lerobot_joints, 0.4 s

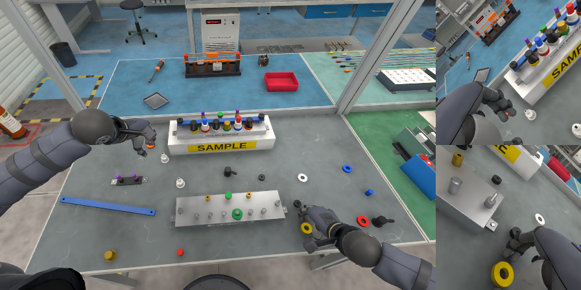R joints 3 64 -52 121 5 -46 61, 366 -252 14, 0 0 -100, 98 22 0, 46, tips 15 16 124, 24 78 125, 6 78 125, -10 40 66, -22 39 59. L joints 22 59 -27 128 39 -80 46, 473 277 212, 0 0 -100, -100 0 0, 30, tips 15 -24 124, 24 -69 126, 6 -69 125, -10 -40 66, -21 -39 60. Torso joints 849. Base. Camera 125 11 695, 62 8 -78, 14 -99 0
{"right_j1.pos": 3.2, "right_j2.pos": 63.9, "right_j3.pos": -52.2, "right_j4.pos": 121.3, "right_j5.pos": 5.0, "right_j6.pos": -45.6, "right_j7.pos": 61.3, "right_grip.pos": 48, "right_thumb_x.pos": 14.8, "right_thumb_y.pos": 16.5, "right_thumb_z.pos": 124.2, "right_index_x.pos": 24.2, "right_index_y.pos": 77.7, "right_index_z.pos": 124.8, "right_middle_x.pos": 6.4, "right_middle_y.pos": 77.9, "right_middle_z.pos": 125.2, "right_ring_x.pos": -10.0, "right_ring_y.pos": 40.1, "right_ring_z.pos": 65.9, "right_little_x.pos": -21.6, "right_little_y.pos": 39.4, "right_little_z.pos": 59.3, "left_j1.pos": 22.0, "left_j2.pos": 59.0, "left_j3.pos": -27.3, "left_j4.pos": 128.1, "left_j5.pos": 38.8, "left_j6.pos": -79.8, "left_j7.pos": 46.4, "left_grip.pos": 31, "left_thumb_x.pos": 15.0, "left_thumb_y.pos": -24.4, "left_thumb_z.pos": 124.2, "left_index_x.pos": 23.8, "left_index_y.pos": -69.3, "left_index_z.pos": 125.6, "left_middle_x.pos": 6.3, "left_middle_y.pos": -69.5, "left_middle_z.pos": 125.0, "left_ring_x.pos": -9.8, "left_ring_y.pos": -39.9, "left_ring_z.pos": 66.2, "left_little_x.pos": -21.0, "left_little_y.pos": -38.9, "left_little_z.pos": 59.5, "t1.pos": 849.4, "forward.pos": 0.0, "left.pos": 0.0, "turn_left.pos": 0.0}

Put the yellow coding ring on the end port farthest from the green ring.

{"right_j1.pos": 3.3, "right_j2.pos": 63.8, "right_j3.pos": -52.3, "right_j4.pos": 121.2, "right_j5.pos": 5.2, "right_j6.pos": -45.7, "right_j7.pos": 61.2, "right_grip.pos": 39, "right_thumb_x.pos": 14.8, "right_thumb_y.pos": 21.5, "right_thumb_z.pos": 124.2, "right_index_x.pos": 24.2, "right_index_y.pos": 74.2, "right_index_z.pos": 124.8, "right_middle_x.pos": 6.4, "right_middle_y.pos": 72.9, "right_middle_z.pos": 125.2, "right_ring_x.pos": -10.0, "right_ring_y.pos": 40.0, "right_ring_z.pos": 65.0, "right_little_x.pos": -20.9, "right_little_y.pos": 39.3, "right_little_z.pos": 58.8, "left_j1.pos": 21.8, "left_j2.pos": 57.7, "left_j3.pos": -28.3, "left_j4.pos": 122.1, "left_j5.pos": 37.8, "left_j6.pos": -75.6, "left_j7.pos": 43.3, "left_grip.pos": 47, "left_thumb_x.pos": 15.0, "left_thumb_y.pos": -16.4, "left_thumb_z.pos": 124.2, "left_index_x.pos": 23.8, "left_index_y.pos": -77.3, "left_index_z.pos": 125.6, "left_middle_x.pos": 6.3, "left_middle_y.pos": -77.5, "left_middle_z.pos": 125.0, "left_ring_x.pos": -9.8, "left_ring_y.pos": -39.8, "left_ring_z.pos": 65.6, "left_little_x.pos": -20.8, "left_little_y.pos": -38.8, "left_little_z.pos": 59.5, "t1.pos": 849.1, "forward.pos": 0.0, "left.pos": 0.0, "turn_left.pos": 0.0}
